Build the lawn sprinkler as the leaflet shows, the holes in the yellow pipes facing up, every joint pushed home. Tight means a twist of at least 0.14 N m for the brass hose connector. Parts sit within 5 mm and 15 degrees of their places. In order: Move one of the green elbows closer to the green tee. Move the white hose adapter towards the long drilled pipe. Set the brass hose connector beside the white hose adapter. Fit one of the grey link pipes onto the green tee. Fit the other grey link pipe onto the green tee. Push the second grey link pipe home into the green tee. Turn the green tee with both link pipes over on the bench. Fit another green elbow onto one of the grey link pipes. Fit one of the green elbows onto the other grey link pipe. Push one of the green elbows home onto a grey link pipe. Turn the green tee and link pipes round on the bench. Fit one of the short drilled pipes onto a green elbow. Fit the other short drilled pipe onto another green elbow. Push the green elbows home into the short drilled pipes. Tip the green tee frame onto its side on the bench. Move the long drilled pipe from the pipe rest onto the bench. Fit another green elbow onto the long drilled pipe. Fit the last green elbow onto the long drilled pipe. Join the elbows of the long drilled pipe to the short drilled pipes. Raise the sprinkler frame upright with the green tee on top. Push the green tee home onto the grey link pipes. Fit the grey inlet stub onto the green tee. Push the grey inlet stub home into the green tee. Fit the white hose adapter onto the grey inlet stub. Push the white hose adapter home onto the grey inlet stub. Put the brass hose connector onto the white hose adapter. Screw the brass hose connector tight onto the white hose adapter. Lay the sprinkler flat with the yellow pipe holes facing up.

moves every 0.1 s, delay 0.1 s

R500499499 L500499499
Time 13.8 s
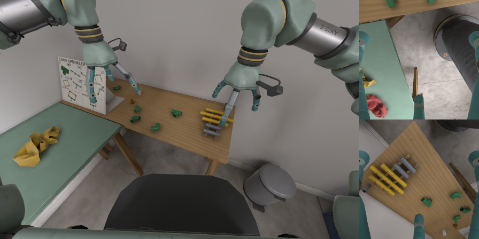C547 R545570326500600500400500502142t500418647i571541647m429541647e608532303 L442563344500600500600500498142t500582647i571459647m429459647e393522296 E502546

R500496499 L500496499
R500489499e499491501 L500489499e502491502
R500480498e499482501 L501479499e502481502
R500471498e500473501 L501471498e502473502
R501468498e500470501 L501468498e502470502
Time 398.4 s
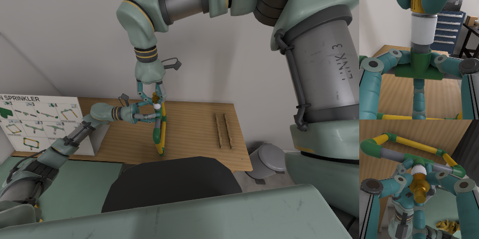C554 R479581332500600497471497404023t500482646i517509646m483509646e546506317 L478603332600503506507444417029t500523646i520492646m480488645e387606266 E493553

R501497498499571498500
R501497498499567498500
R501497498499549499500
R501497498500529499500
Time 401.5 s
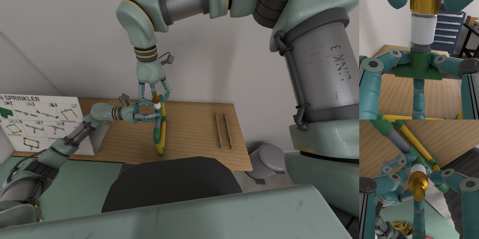C554 R479581332500600497542498409039t500473647i524514646m476514646e547507318 L478603333600503507507444417029t500523646i520492646m480488645e387607266 E493553

R501499499500429502500
R502499499500429503500
R501499499500430503500
R502499499500430503500
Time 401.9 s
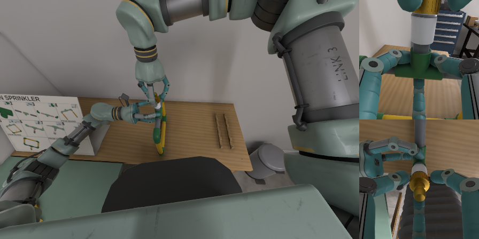C554 R479581332500600497593499463039t500473647i524514646m476514646e547509319 L478603333600503507507444417029t500523646i520492646m480488645e387607266 E493553

R501499499501430503500
R501498499501429502500
R501498499501429502500
R501499499500429502500
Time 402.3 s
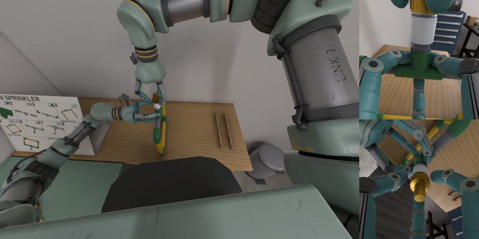C554 R479581332499600497589502546039t500473647i524514646m476514646e548510320 L478603333600503507507444417029t500523646i520492646m480488645e387606266 E493553

R501499499500430502500
R501499499500430503500
R502499499500430503500
R502499499500429503500
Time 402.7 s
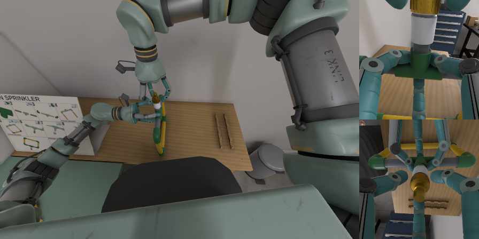C554 R479581332499600497533504594039t500473647i524514646m476514646e548511321 L478603333600503507507444417029t500523646i520492646m480488645e387607266 E493553

R502499499500429502500
R501499499501433502500
R500498499501450501500
R500497499500471501500
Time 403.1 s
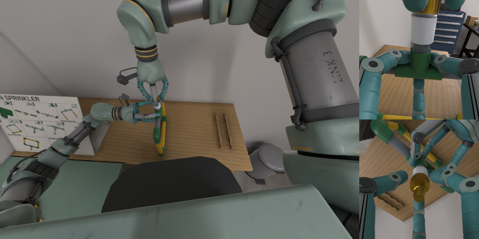C554 R479581332499600497464503593039t500473647i524514646m476514646e548512321 L478603333600503507507444417029t500523646i520492646m480488645e387606266 E493553

hold
hold
hold
hold
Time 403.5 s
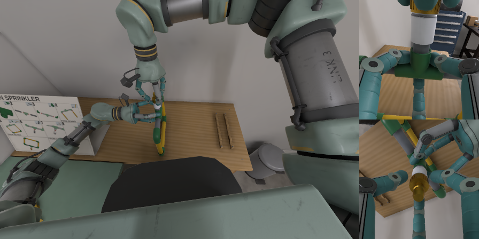C554 R479581332500600496454503589039t500473647i524514646m476514646e548512321 L478603333600503507507444417029t500523646i520492646m480488645e387606266 E493553

hold
Rt500505500i496498500m504498500
hold
Rt500505500i496498500
Rt500505500i496498500m504498500
Rt500505500i496498500
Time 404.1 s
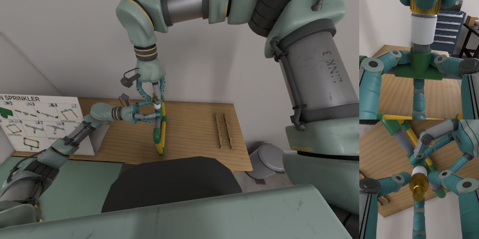C554 R479581332500600496454503589029t500479647i519511646m480512646e548511321 L478603333600503507507444417029t500523646i520492646m480488645e387606266 E493553

Rt500502500i496497500m499500500
Rt500499500i496497500m499500500
Rt500508497i492495496m509494496
Rt500514494i486492492m517490492
Rt500516493i485491491m519489491
R501499499500511500500
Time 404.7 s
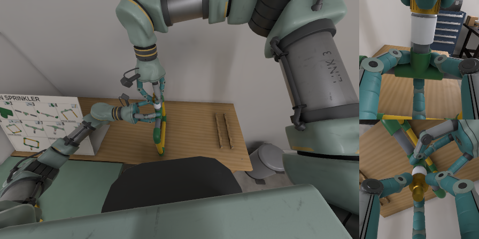C554 R479581332500600496454503589023t500481647i516509646m481511646e548512321 L478603333600503507507444417029t500523646i520492646m480488645e387607266 E493553

R501499499500531499500t500514493m517490491
R501499499500551498500e498497498
R501499499500563498500m516488491
R501499498500568498500
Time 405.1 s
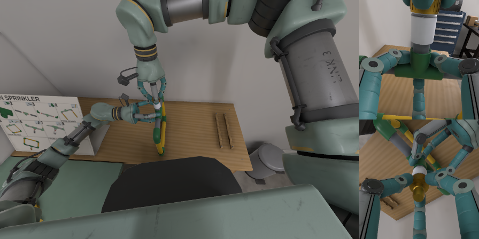C554 R479581332500600496485504599023t500482646i516509646m482512646e548511320 L478603333600503507507444417029t500523646i520492646m480488645e387606266 E493553

R502499498500570498500
R502498498500571498500i484493491
R502498498500571498500t500514493i482492490m516486490
R502498498500571498500t500516492i480490488m519485488
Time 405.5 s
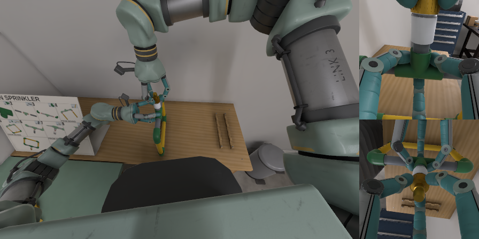C554 R479581332499600497556503583023t500482646i516509646m482512646e548510320 L478603332600503507507444417029t500523646i520492646m480488645e387607266 E493553

R501498498500570498500t500517491i478489487m521484487
R501498498499570498500t500518491i477488486m522483486
R501498497499570498500
R501498497499571498500
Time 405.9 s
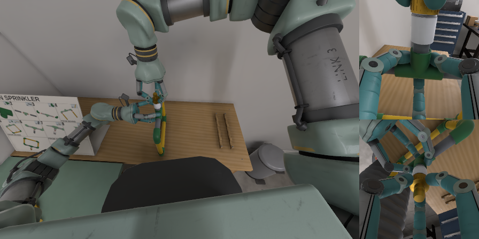C554 R479581333499600497598502522023t500482646i516509646m483512646e548509319 L478603332600503506507444417029t500523646i520492646m480488645e387606266 E493553

R501498497499571497500
R501498497499571497500
R501498497499571497500
R501498497500571498500e496494496
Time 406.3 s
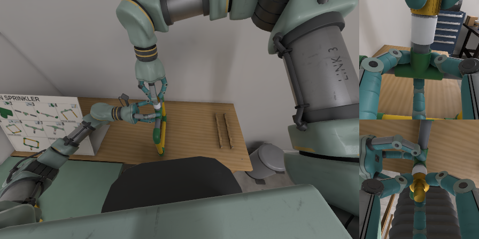C554 R479581332499600497586499449023t500482646i516509646m483512646e547508319 L478603332600503506507444417029t500523646i520492646m480488645e387606266 E493553

R501498497500570498500
R501498497500570498500i476490486m520482486
R501498497499570498500
R501498497499571498500
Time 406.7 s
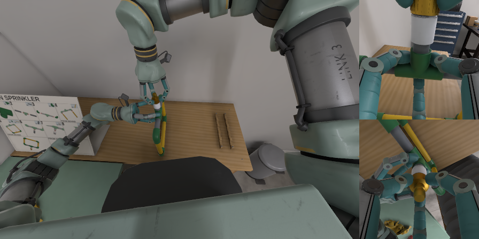C554 R479581333500600498536498407023t500482646i516509646m483511646e547506318 L478603332600503506507444417029t500523646i520492646m480488645e387606266 E493553

R501498497499571498500
R501498498499571498500
R500497498499571498500
R500497498499571498500
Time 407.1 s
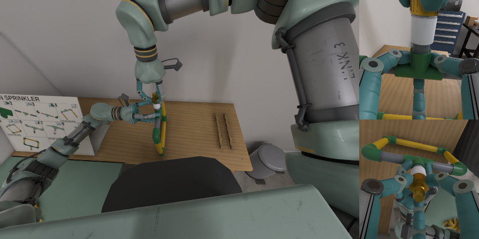C554 R479581332500600497462497407023t500482646i515510646m481510646e546505317 L478603332600503506507444417029t500523646i520492646m480488645e387606266 E493553

R500497498500570498500i479489486
R501498499500559498500
R501498499500539499500
Rt500519490m522485485
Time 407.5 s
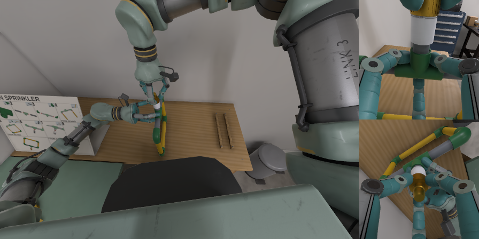C554 R479581332500600497407499463023t500482646i515510646m481510646e545503315 L478603333600503507507444417029t500523646i520492646m480488645e387607266 E493553

hold
hold
hold
Rt500516492i482490489m520486488
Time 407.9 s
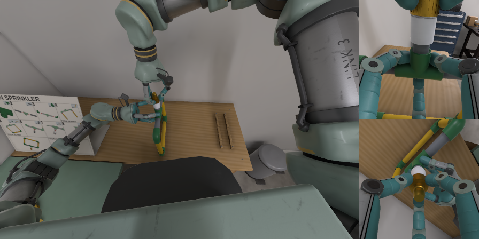C554 R479581332500600497404499473023t500481646i515510646m481510646e545503315 L478603333600503507507444417029t500522646i520492646m480488645e387607266 E493553

Rt500509496i491495495m510492495
Rt500501500i499500500m501500500
Rt500499500i501501500m499501500
Rt500498500i502501500m498501500
Rt500497499i503502499m497501499
Rt500494500i505503500m495503500
Rt500494499i505503500m497502500
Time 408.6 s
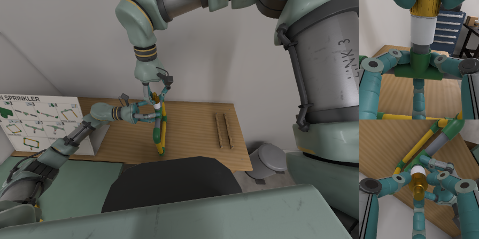C554 R479581332500600497404499473030t500477647i518512646m478512646e545503315 L478603333600503507507444417029t500522646i520492646m480488645e387607266 E493553

Rt500496500i504502501
hold
hold
R501499499500489500500i501500500
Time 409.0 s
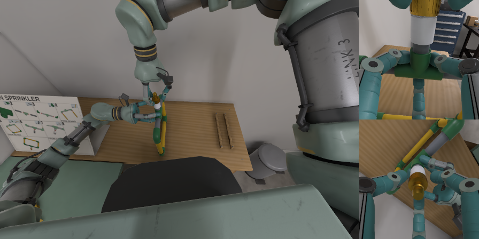C554 R479581332500600497404499473039t500472646i523514646m476514646e545503315 L478603333600503507507444417029t500522646i520492646m480488645e387607266 E493553

R501499499500469501500
R501499499500449502500
R501498499500437502500
R502498499500432503500
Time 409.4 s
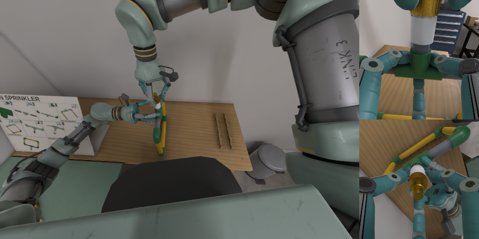C554 R479581332500600496417498444039t500472647i523514646m476514646e545504316 L478603333600503507507444417029t500522646i520492646m480488645e387607266 E493553

R502499498501430502500
R501499498501430503500
R501499498501429503500
R501499499500430502500
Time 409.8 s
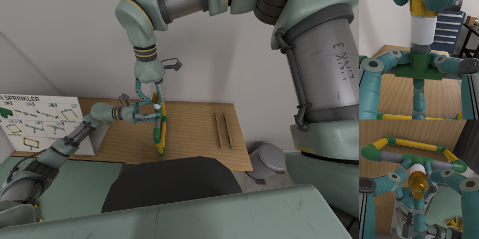C554 R479581332500600497487497401039t500472647i523514646m476514646e546506318 L478603333600503507507444417029t500522646i520492646m480488645e387607266 E493553

R502499499500429502500
R501499499500430502500
R501499499500429503500
R501499499500430503500
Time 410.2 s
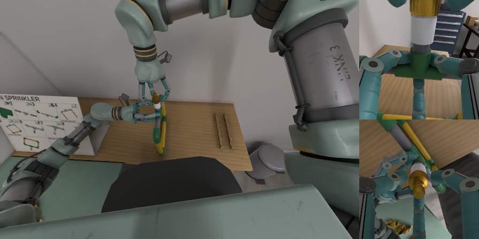C554 R479581332500600497551497414039t500472647i523514646m476514646e547507318 L478603333600503507507444417029t500522646i520492646m480488645e387607266 E493553

R502499499500429503500
R502499499501430503500
R502499499501429502500
R501499499501430502500
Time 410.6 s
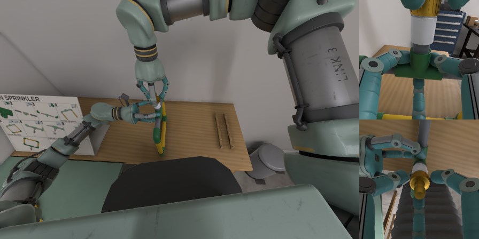C554 R479581332499600497598500481039t500472647i523514646m476514646e548509320 L478603333600503507507444417029t500522646i520492646m480488645e387607266 E493553

R501498499500429502500
R501498499500429503500
R501499499500429503500
R501499499500430503500
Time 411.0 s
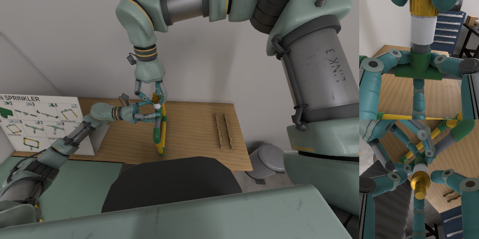C554 R479581332499600497584503554039t500472647i523514646m476514646e548510320 L478603333600503507507444417029t500522646i520492646m480488645e387607266 E493553

R501499499501430502500
R501499499501430502500
R501499499501429502500
R501499499500429502500
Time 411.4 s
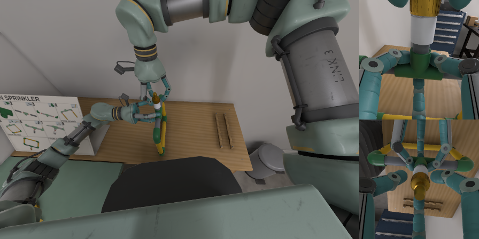C554 R479581332499600497533503594039t500472647i523514646m476514646e548511320 L478603333600503507507444417029t500522646i520492646m480488645e387607266 E493553

R501499499500429502500
R501499499500441502500
R500501500500461502500
hold
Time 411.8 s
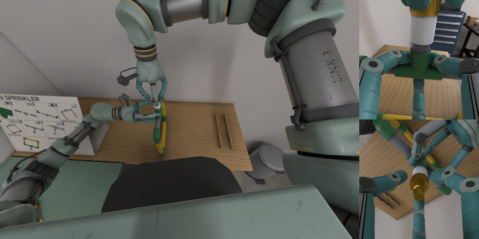C554 R479581332500600497459503591039t500472647i523514646m476514646e548512321 L478603333600503507507444417029t500522646i520492646m480488645e387607266 E493553

hold
R501499500500498500500
R501499499
hold
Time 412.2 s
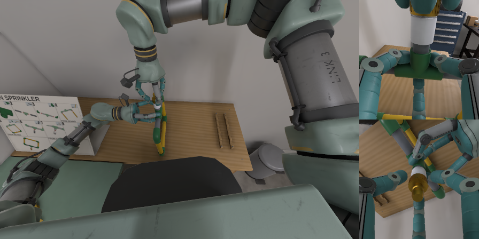C554 R479581333499600496454503589039t500472647i523514646m476514646e548512321 L478603333600503507507444417029t500522646i520492646m480488645e387607266 E493553

hold
Rt500505500i496497500m504498500
hold
Rt500505500m504498500
Rt500505500i496498500m504498500
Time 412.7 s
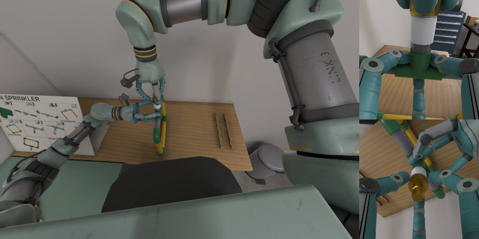C554 R479581333500600496454503589032t500476647i520512646m479512646e547512321 L478603333600503507507444417029t500522646i520492646m480488645e387607266 E493553

Rt500505500i496498500m504498500
Rt500501500i496498500m500501500
Rt500499500i496498500m499500500
Rt500504498i497498498m504497498
Rt500509496i492495495m511493495
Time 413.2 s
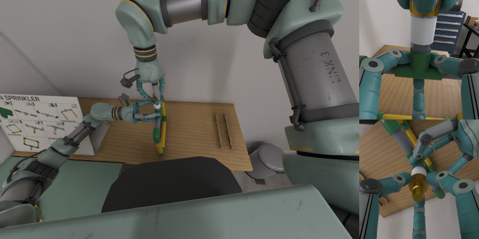C554 R479581333500600496454503589026t500479647i516509646m480511647e547512321 L478603333600503507507444417029t500522646i520492646m480488645e387607266 E493553

Rt500510496m512493495
R501499499500511500500t500510496i490495495m513493494
R501499499500531499500t500510496i489494495m513492494
R501498499500551499500t500510496e498497498
R502498499500564498500
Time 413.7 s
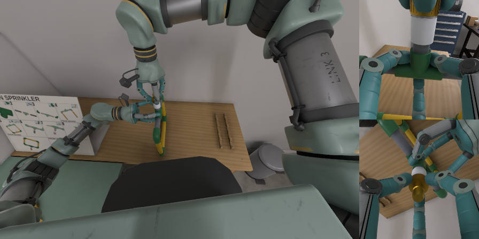C554 R479581332500600496462503593024t500480646i516509646m482511646e547512321 L478603333600503507507444417029t500522646i520492646m480488645e387606266 E493553

R502498499500569498500
R502499499500570498500
R501499499500570498500
R501498499500570498500
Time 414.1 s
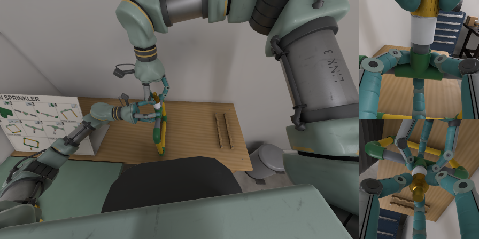C554 R479581333499600497531503595024t500481646i516509646m482511646e547510320 L478603333600503507507444417029t500522646i520492646m480488645e387606266 E493553

R501498498500571498500
R501498498499571498500
R501498498499571498500
R501498498499571498500t500510496i486494493m513489493
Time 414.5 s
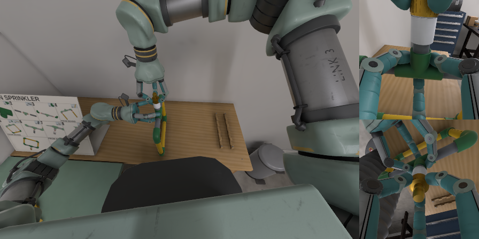C554 R479581333499600497588502548024t500481646i517509646m482512646e547510320 L478603332600503507507444417029t500523646i520492646m480488645e387606266 E493553

R501498498500571498500t500512495i484493492m514488492
R501498498500570497500t500513495i482492491m516487491
R501498497500570498500
R501498497499570498500t500513494
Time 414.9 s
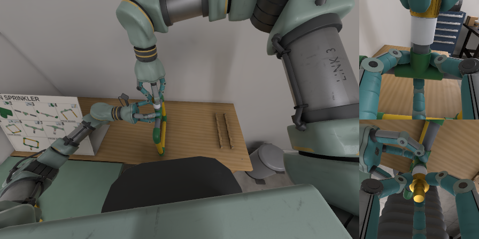C554 R479581333499600497594500466023t500481646i517509646m482511646e547509319 L478603332600503507507444417029t500523646i520492646m480488645e387606266 E493553

R501498498499571498500
R501498498499571498500e495495497
R501498498500571498500
R501498498500571498500
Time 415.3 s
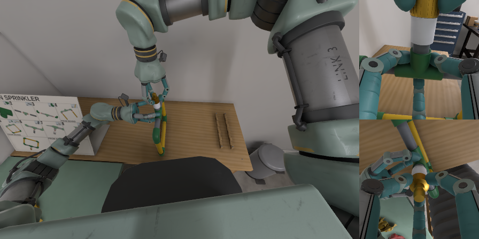C554 R479581333500600497545498411023t500481646i517509646m482511646e546507318 L478603332600503506507444417029t500522646i520492646m480488645e387606266 E493553

R501498498500571498500
R501498498499571498500
R501498498499570498500
R501498499499570498500i481493490m516489491
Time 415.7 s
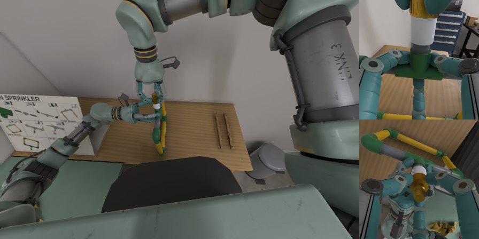C554 R479581333500600497471497404023t500481646i517508646m483511646e546506317 L478603332600503507507444417029t500522646i520492646m480488645e387606266 E493553

R500498499500571498500
R500498499500571498500i480497490m513485491
R501498499500560498500m511482491
R501498500500540499500i481500492m510479491 Lt499467480i459518467m539526466
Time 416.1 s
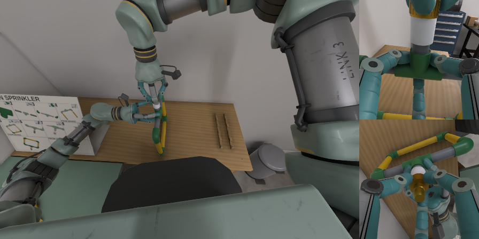C554 R479582332500600497419498442022t500481646i516505645m486516646e545505316 L478603333600503507507444417029t500522646i520492646m480487646e387606266 E493553

Ri482502493m509477491
Ri486500494
Rm508476490
hold
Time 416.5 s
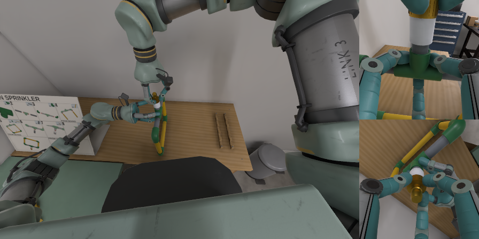C554 R479581332500600496404499473021t500480647i513507644m486516646e544504316 L478603333600503507507444417029t500522645i520491646m480487646e387606267 E493553

hold
Ri489497495m511481491
Rt500508497i495498498m506493497
Rt500501500i501499500m500501500
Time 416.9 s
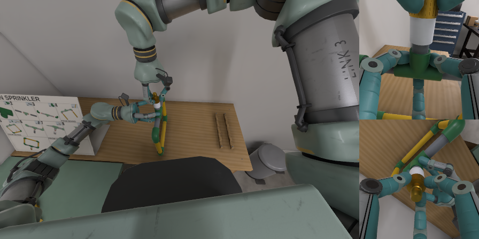C554 R479581332500600496404499473022t500479647i512510645m484513646e544504316 L478603333600503507507444417029t500522645i520491646m480487646e387606267 E493553

Rt500499500i502499500m499501500
Rt500497500i502500500m497501500
Rt500496500i503501500m496501500
Rt500495499i506503500m494501500 Lt499468480i459519466m539526466
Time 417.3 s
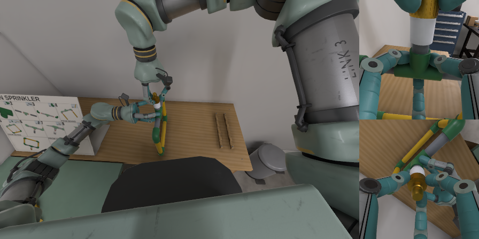C554 R479581333500600497404499474028t500476648i516510646m482515646e544504316 L478603333600503507507444417029t500522645i520491646m480487646e387606267 E493553

Ri508504500m495500500
Rt500498499i507503501m497499500
Ri504501501
Rm499499500
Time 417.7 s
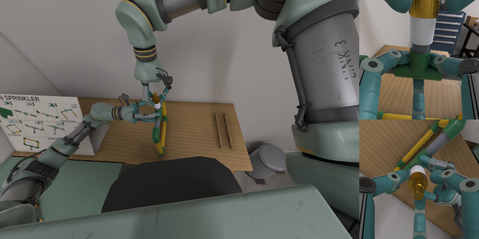C554 R479581333500600497404499473039t500472646i523514646m477515646e544504316 L478603333600503507507444417029t500522645i520492646m480487646e387606266 E493553

R501499498500490501500t500501500
R501499498500475501500
R501499498500460501500
R501499499500451501500
